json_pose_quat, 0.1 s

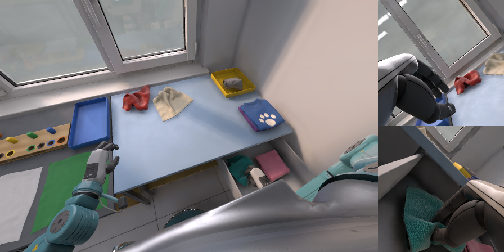R 242 -361 625, 42 -6 -91, 90 -13 42, 3, tips 8 32 124, 21 47 124, 4 52 126. L 435 152 853, 61 -18 -77, -77 9 -63, 21, tips 15 -29 124, 21 -65 125, 4 -65 125. Base. Head -20 54. Camera 154 -25 1308, 55 -20 -81, -34 -94 0
{"right": {"position": [0.242, -0.361, 0.625], "rotation": [0.164, 0.737, 0.640, 0.142], "gripper": 0.003, "thumb": [0.008, 0.032, 0.124], "index": [0.021, 0.047, 0.124], "middle": [0.004, 0.052, 0.126]}, "left": {"position": [0.435, 0.152, 0.853], "rotation": [0.184, -0.610, 0.716, -0.284], "gripper": 0.021, "thumb": [0.015, -0.029, 0.124], "index": [0.021, -0.065, 0.125], "middle": [0.004, -0.065, 0.125]}, "base": [0.000, 0.000, 0.000], "head": [-0.351, 0.951]}

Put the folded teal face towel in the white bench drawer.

{"right": {"position": [0.245, -0.361, 0.626], "rotation": [0.164, 0.738, 0.639, 0.141], "gripper": 0.000, "thumb": [0.016, 0.049, 0.120], "index": [0.020, 0.038, 0.121], "middle": [0.004, 0.046, 0.123]}, "left": {"middle": [0.004, -0.066, 0.125]}}
